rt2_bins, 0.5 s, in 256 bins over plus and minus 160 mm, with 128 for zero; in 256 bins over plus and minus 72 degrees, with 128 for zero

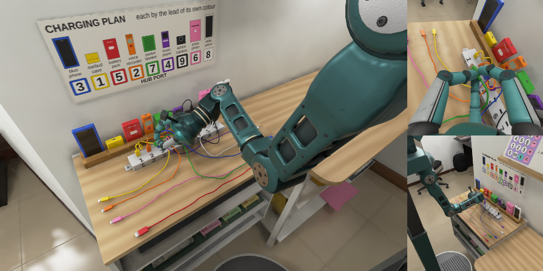R 499 118 115, 53 57 -63, 69 -72 -6, 5, tips 0 -4 146, 13 7 151, -12 7 151. Base. Camera 10 283 592, 61 -42 -67, -55 -83 1

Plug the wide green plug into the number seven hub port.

0 133 44 128 76 103 140 226 128 134 123 130 125 130 126 125 131 128 128 128
